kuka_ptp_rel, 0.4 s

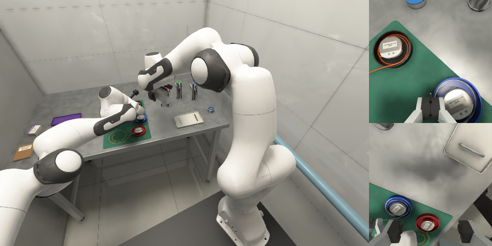R joints -4 26 13 101 -7 54 -95, 708 -265 148, 0 0 -100, -95 -31 0, 69. L joints 19 83 41 33 -34 35 -201, 816 -133 66, 39 -46 -80, -81 -58 -7, 1. Camera -90 -38 719, 66 -33 -67, -45 -89 0

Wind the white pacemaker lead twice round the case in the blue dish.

R: PTP_REL {A1 -0.06, A2 -0.07, A3 0.00, A4 0.10, A5 0.04, A6 -0.06, A7 -0.07}
L: PTP_REL {A1 -2.99, A2 -2.51, A3 -2.55, A4 8.62, A5 -3.12, A6 -8.28, A7 5.93}
L: GRIP(0.0)
